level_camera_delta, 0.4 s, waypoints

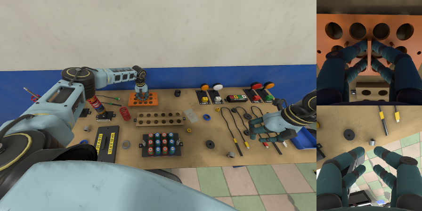R 392 406 150, 0 100 0, 94 0 -33, 14, tips 18 -15 131, 19 15 131, -19 15 131, -19 -14 131. L -114 606 508, 0 100 1, 100 0 4, 3, tips 18 10 131, 19 -10 132, -19 -10 131, -19 10 131. Base. Camera 1446, 0 81 58, 100 0 0

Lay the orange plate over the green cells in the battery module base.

R500500500500500500501t500500500i500501500m500500500r500500500 L500478500500500500497t500481490i500528482m500527484r500473484 B500500500
